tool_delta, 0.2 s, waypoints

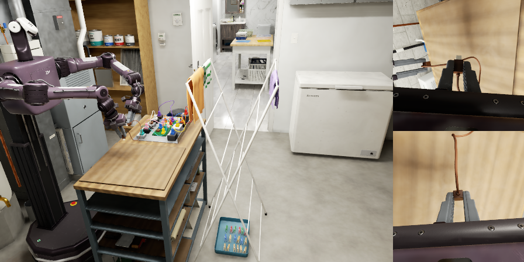R -437 678 1404, 22 95 22, 98 -22 -1, 15. L -429 667 1560, -21 75 -62, 38 65 66, 15. Base. Camera 848, -2 43 90, 100 4 0

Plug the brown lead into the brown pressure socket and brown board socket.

R518510502498510508485 L505509490501502530485 B500500500
